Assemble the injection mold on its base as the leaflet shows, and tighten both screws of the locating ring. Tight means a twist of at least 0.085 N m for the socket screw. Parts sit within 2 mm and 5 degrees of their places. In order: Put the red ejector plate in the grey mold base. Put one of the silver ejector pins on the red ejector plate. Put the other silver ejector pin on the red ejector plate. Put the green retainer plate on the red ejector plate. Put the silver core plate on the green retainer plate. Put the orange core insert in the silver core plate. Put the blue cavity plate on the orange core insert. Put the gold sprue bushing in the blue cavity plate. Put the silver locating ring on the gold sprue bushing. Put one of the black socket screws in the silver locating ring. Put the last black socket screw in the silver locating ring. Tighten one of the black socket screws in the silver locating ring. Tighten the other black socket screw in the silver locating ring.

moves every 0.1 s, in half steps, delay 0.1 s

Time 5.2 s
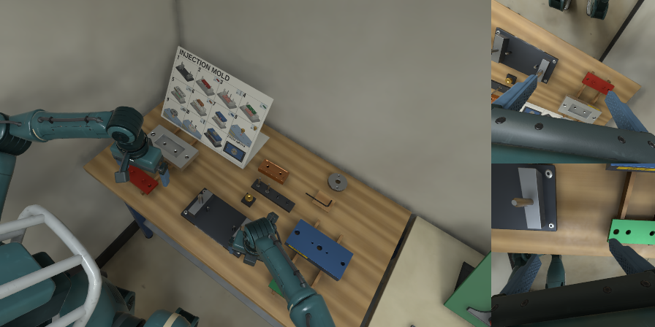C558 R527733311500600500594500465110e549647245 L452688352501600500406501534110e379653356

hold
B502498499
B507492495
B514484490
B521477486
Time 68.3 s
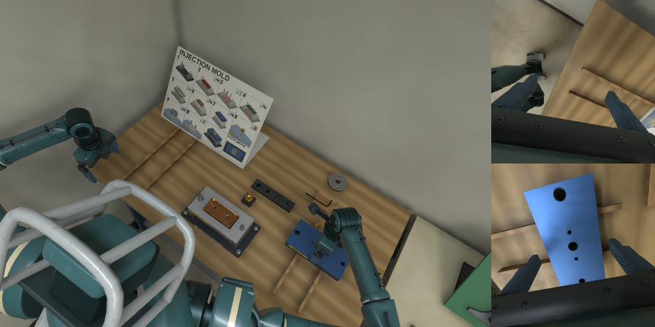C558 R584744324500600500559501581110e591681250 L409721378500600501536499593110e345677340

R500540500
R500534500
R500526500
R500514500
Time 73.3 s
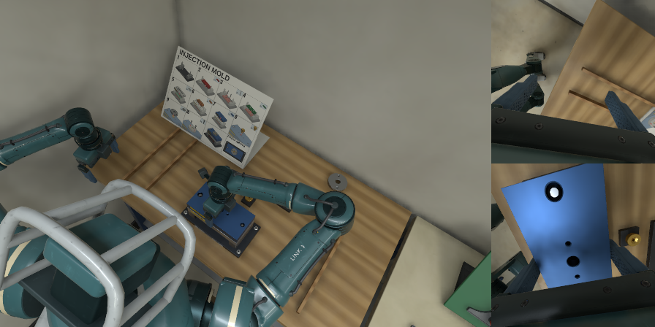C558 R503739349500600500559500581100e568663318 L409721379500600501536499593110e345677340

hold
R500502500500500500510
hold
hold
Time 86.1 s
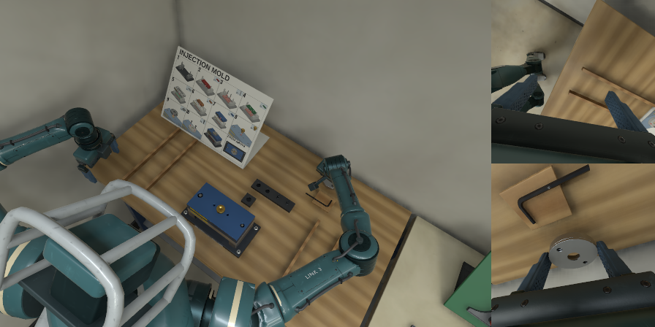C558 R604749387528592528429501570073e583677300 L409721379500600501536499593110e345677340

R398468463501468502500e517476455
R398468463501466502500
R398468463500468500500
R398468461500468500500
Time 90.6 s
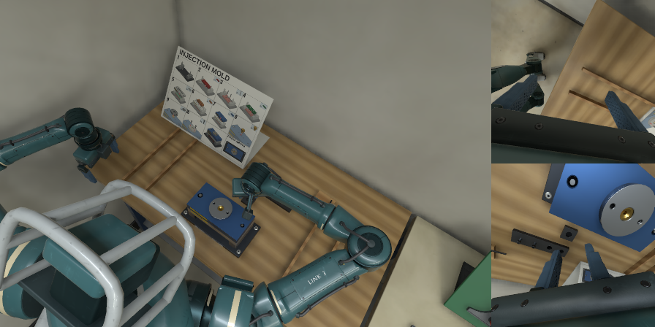C558 R526726359499598522400500498033e582661297 L409721378500600501536499593110e345677340

R576550535484530501500
R576554535484530501500e497520516
R572552534484530501500e492516521
R567548533484528503500e491520524
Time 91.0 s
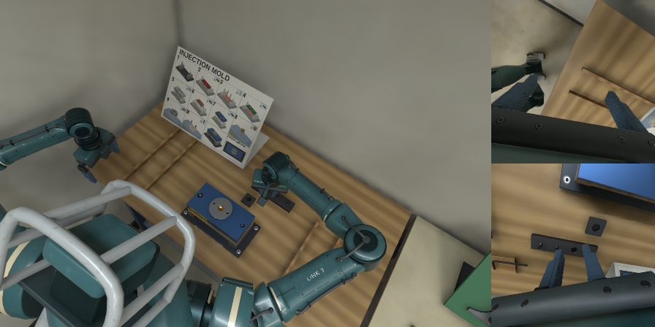C558 R543737367502600509402500520030e582666299 L409721378500600501536499593110e345677340

R555540527489522504500e491516519
R540528519492516502500e493510513
R523514512496510501500e496506508
Re499508504
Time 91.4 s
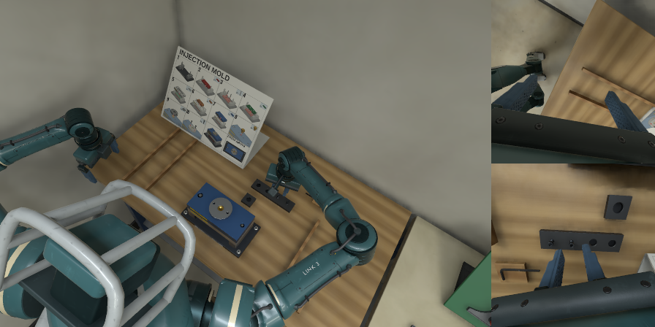C558 R554745372500600500406500535030e580669304 L409722378500600501536499593110e345677340

R501500502
hold
hold
R499518498
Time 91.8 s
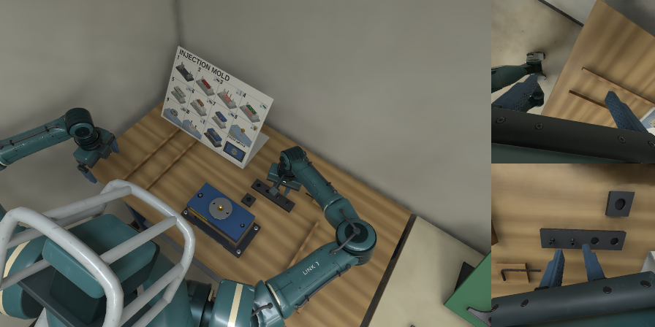C558 R554745372500600500407500535030e580670304 L409721378500600501536499593110e345677340

R499536496501498497500
R499542498
R500536500500500500500
R500522500
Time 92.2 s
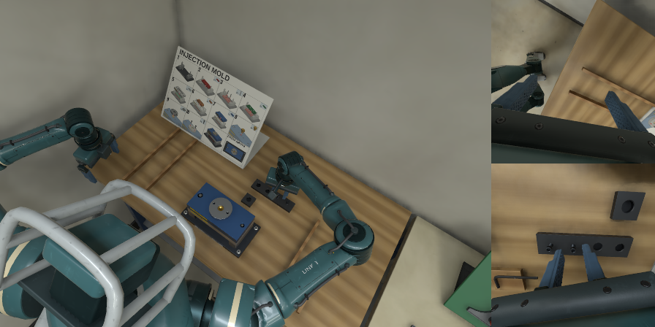C558 R554752372501600501406501535030e580673305 L409721378500600501536499593110e345677340

hold
hold
R500498500500500500470
hold
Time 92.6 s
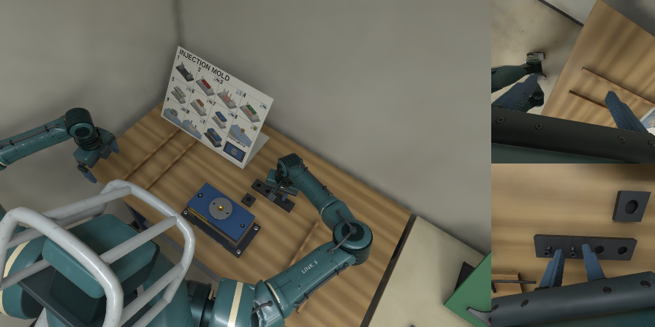C558 R554754372501600500406501535030e580674305 L409721378500600501536499593110e345677340

hold
hold
hold
hold
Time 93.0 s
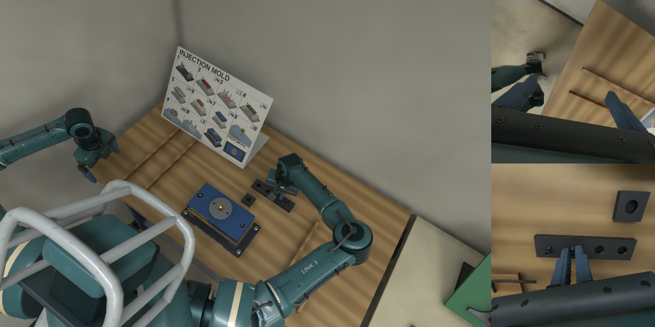C558 R554754372501600500406501535008e580674305 L409721378500600501536499593110e345677340

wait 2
R497480499
R493456498500496500500e501478496
R472440490500488500500e498464494
R446434481500478500500e497468497
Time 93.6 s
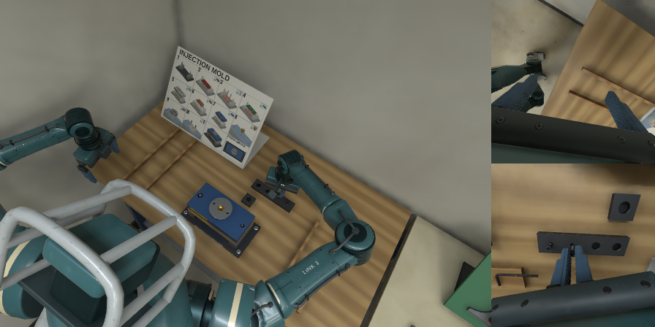C558 R553747371501600501406500533008e580672305 L409721378500600501536499593110e345677340

R426438473500470500500e496474499
R415442470498466501500e490472507
R413448469498466501500e482470516
R413448471498466501500
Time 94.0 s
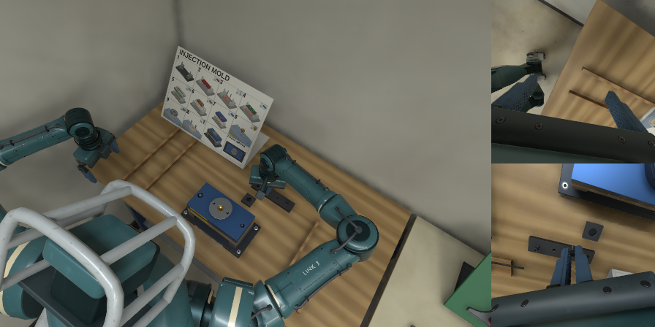C558 R536734366501600501401500511008e579665305 L409721378500600501536499593110e345677340

R411448469500464500500
R411450469500464500500
R411456469498464501500
R411466469499464503500e463472530
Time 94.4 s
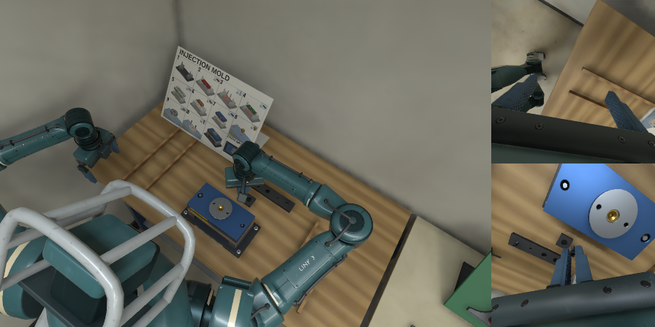C558 R517723359501600501401501485008e574659309 L409721378500600501536499593110e345677340

R415482470499466503500
R425494473500470500500
R446510481500478500500
R470520491501488502500
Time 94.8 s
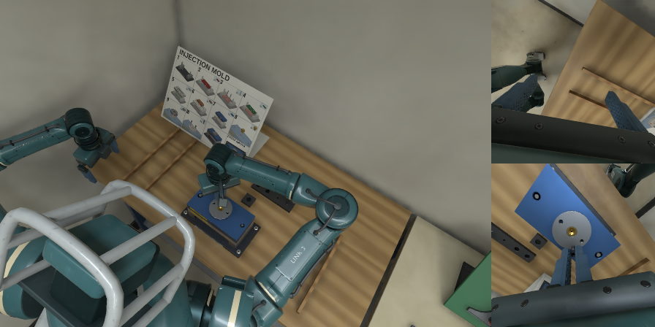C558 R500720353500600500408501461008e566655316 L409721378500600501536499593110e345677340

R489516497
hold
hold
R500500500
hold
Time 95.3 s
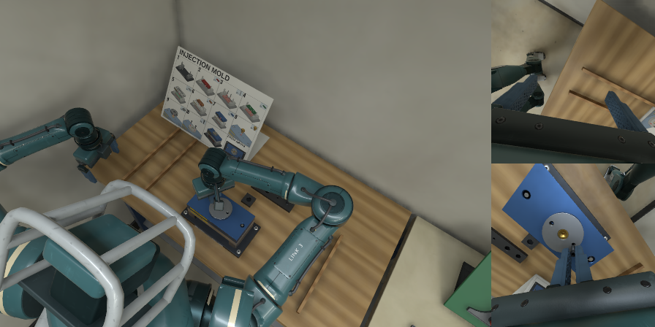C558 R497723353499600501409500459008e564656318 L409721378500600501536499593110e345677340

R500504500497500499500
R500506500
R500512500
R500516500
R500518500
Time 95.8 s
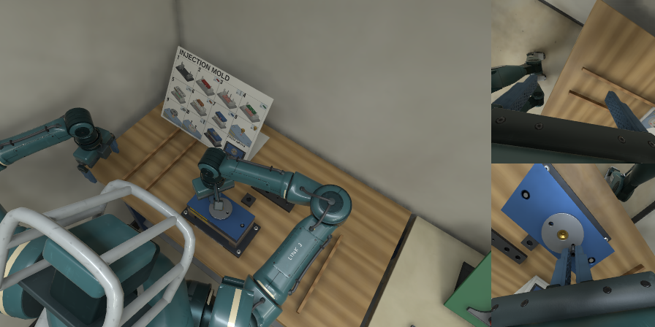C558 R497724353500600499409500459008e563657319 L409721378500600501536499593110e345677340

R500518500
R500518500e499502503
R500516500
R500508500
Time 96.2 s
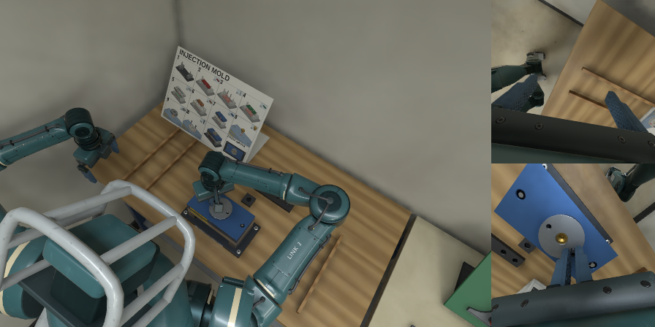C558 R497728353500600499409500459008e563658320 L409721378500600501536499593110e345677340

hold
hold
R500502500500544500500
R500502500500588500500e496490499
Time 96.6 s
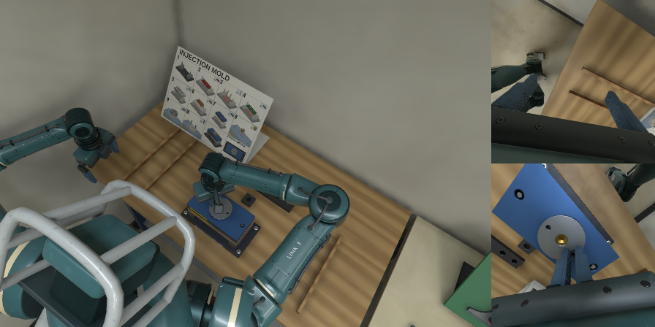C558 R497729353500600499408500462008e563658320 L409721378500600501536499593110e345677340

R500502500500606500500
R500502500500608500500e493482498
R500502500500608500500
R500502500500606500500e493482498
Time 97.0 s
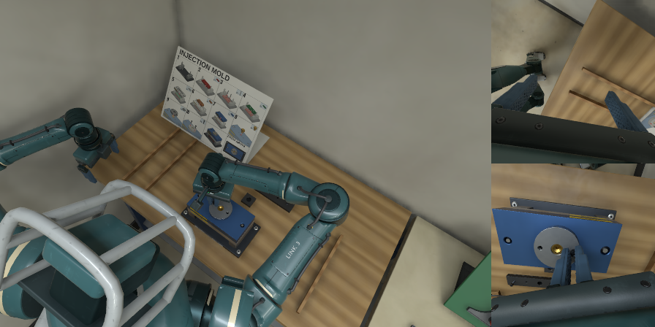C558 R497729353500600500407500537008e562656320 L409721378500600501536499593110e345677340

R502502499500606500500
R502502499499608498500e491482499
R502502499497606499500
R502502499498608501500e491480497
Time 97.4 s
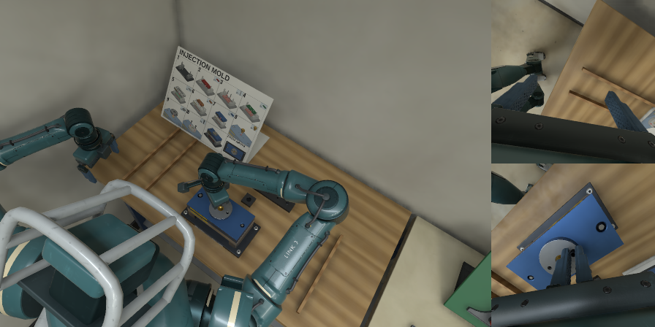C558 R497729353500600500462500592008e561652319 L409722378500600501536499593110e345677340

R502502499500606500500
R503502497499606498500e488476495
R503502497497606499500
R503502497497606499500e486478496
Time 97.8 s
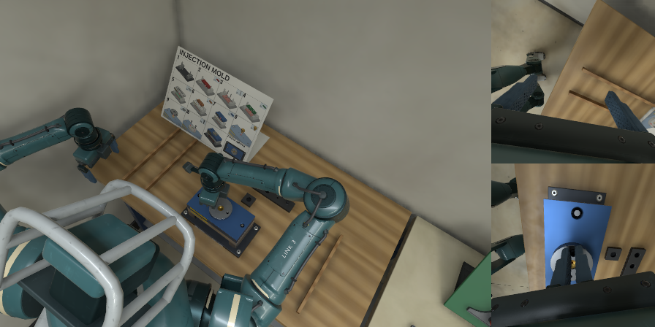C558 R497729353500600500539500592008e559648318 L409722378500600501536499593110e345677340

R503502497497606499500
R503502495497608499500e484476497
R501502496497608499500
R501502496497606499500e480472496
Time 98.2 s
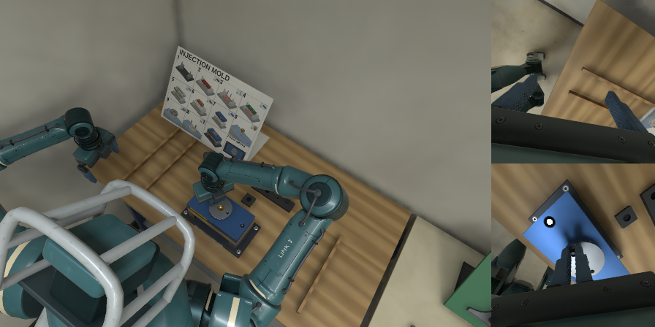C558 R497729353500600500593500537008e556643317 L409721379500600501536499593110e345677340

R501502496498606501500
R500502494497606499500
R500502494497606499500e491490499
R500502494498608501500e501504502
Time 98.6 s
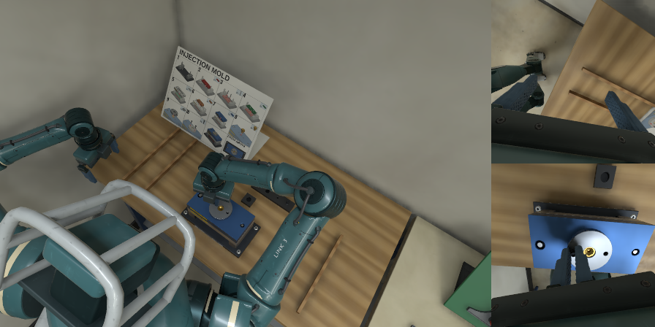C558 R497729353500600500591500459008e552637316 L409722379500600501536499593110e345677340

R498502494498606501500e501502502
R498502494498606501500e501502502
R499502496498606501500e498500501
R499502496498600501500
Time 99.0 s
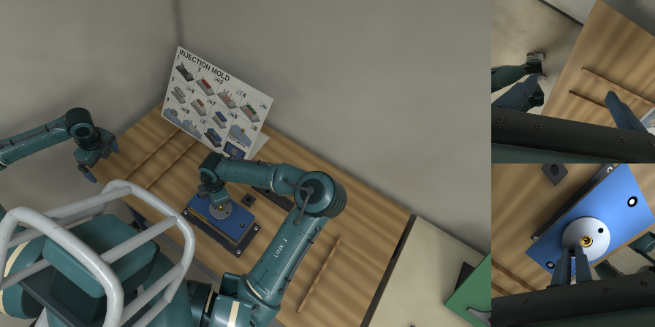C558 R498729353500600500535500406008e552637316 L409721378500600501536499593110e345677340

R499502496497572499500
R499502496499540498500
hold
hold
